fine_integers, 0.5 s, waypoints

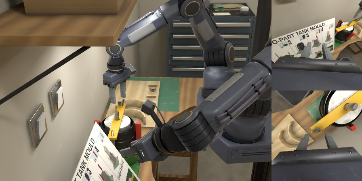R 506 -54 1015, -1 0 -100, 66 75 -1, 51. L 469 445 1128, 61 -55 -57, -67 -74 0, 34. Base. Camera 470 1160 1662, -3 -89 -45, -100 5 -3
50614,-5364,101545,-11073,-29347,71,5052,46859,44528,112820,23562,-9038,12244,3403,0,0,0

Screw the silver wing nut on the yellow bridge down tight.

48192,-8357,101547,-10739,-29551,44,4052,46851,44542,112809,23562,-9039,12243,3403,0,2,0
